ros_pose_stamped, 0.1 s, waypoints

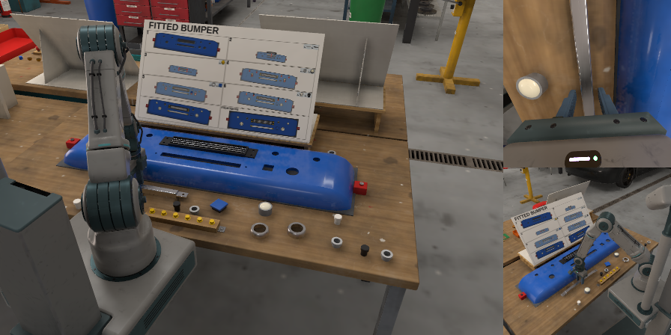R 423 263 21, 0 0 -100, 99 16 0, 41. Base. Camera -457 -559 890, 75 33 -57, 41 -91 0
pose: {position: {x: 0.4228, y: 0.2634, z: 0.0210}, orientation: {x: 0.649, y: 0.761, z: -0.001, w: 0.001}}
gripper: {position: 0.0411}
base: {forward: 0.0000, left: 0.0000, turn_left: 0.000}

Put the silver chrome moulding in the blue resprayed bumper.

pose: {position: {x: 0.4231, y: 0.2635, z: 0.0238}, orientation: {x: 0.646, y: 0.763, z: 0.000, w: 0.003}}
gripper: {position: 0.0011}
base: {forward: 0.0001, left: 0.0000, turn_left: 0.000}
